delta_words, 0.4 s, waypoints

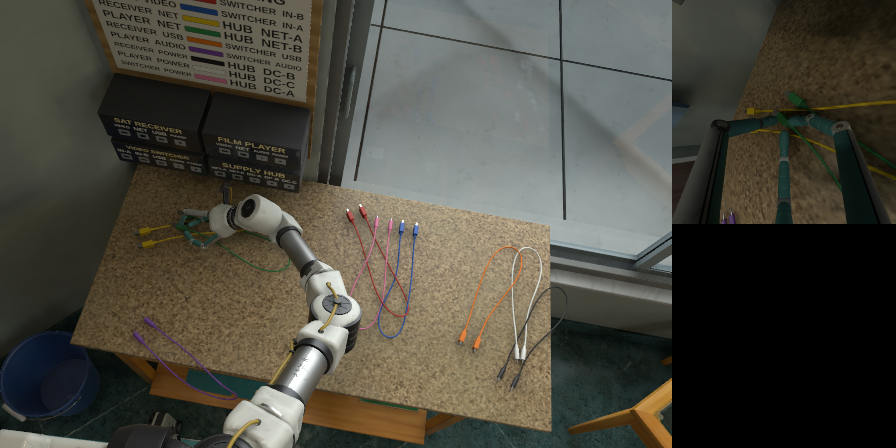R -283 1393 659, -70 69 19, 67 72 -19, 18, tips 0 -17 200, 12 7 200, -12 7 200. Base. Camera 1419, 8 89 44, 100 -8 0

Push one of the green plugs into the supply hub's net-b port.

R left 3 down 12 away 1 tipaway 0 open 1t500500500i500500500m500500500 B500500500
